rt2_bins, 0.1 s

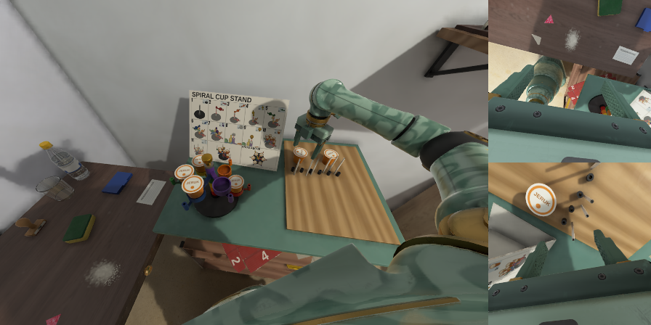R 459 -402 152, 0 1 -100, -97 -26 0, 76. L 361 387 347, 0 0 -100, 89 -45 0, 110. Base. Camera 125 -28 576, 62 -24 -75, -36 -93 0

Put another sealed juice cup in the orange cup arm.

0 129 108 129 128 128 128 79 128 128 128 128 128 128 0 128 128 128
